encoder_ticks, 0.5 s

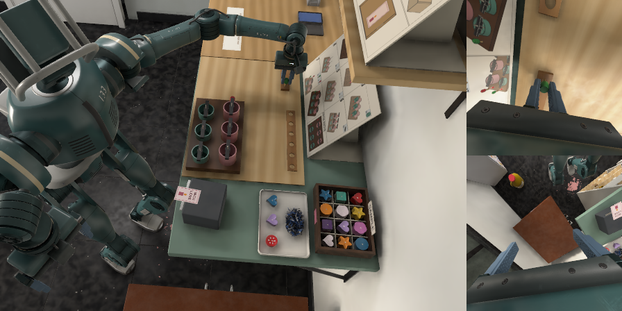R joints -8 131 34 100 -45 101 -151, 356 -322 317, 0 0 -100, 0 100 0, 110. L joints 87 69 -83 56 -93 93 -79, 465 603 50, 0 0 -100, -91 -42 0, 17. Torso joints 372. Base. Camera 719 -362 1031, -23 49 -84, 88 48 4
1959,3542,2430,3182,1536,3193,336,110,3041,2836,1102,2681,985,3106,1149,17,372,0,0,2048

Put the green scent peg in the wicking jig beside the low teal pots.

1960,3541,2430,3183,1536,3194,336,110,3069,2876,1115,2769,981,3150,1196,11,372,0,0,2048
